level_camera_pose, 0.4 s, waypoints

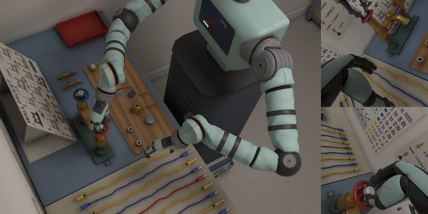R -87 1241 654, 2 100 0, -49 0 -87, 12, tips 12 25 104, 20 50 105, 5 51 106. L 120 1304 595, 0 100 0, 98 0 18, 71, tips 13 2 105, 20 -81 105, 5 -81 105. Base. Camera 1458, 8 86 51, 100 -9 0
R478810414502600500451500413012t500500500i500500500m500500500 L530826399500600500598500518071t500500500i500500500m500500500 B500500500

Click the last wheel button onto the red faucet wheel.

R478809413502600500451500413014t500499500i500501500m500501500 Lm500501500
